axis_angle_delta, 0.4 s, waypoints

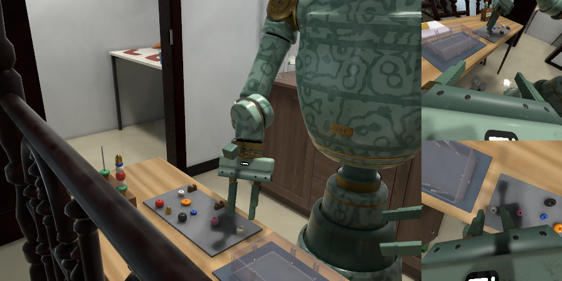R 482 -45 61, 31 15 -94, 46 -89 1, 33. L 355 212 75, 32 -87 -37, -94 -34 -2, 110. Base. Camera 1014 400 497, -66 -66 -36, -71 71 -1

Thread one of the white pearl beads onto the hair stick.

right position: -0.1 -0.2 -4.0; rotation: 0.99 -0.03 0.10 0.1; gripper: 2.9
left position: 0.0 0.0 0.0
base: 0.0 0.0 0.0
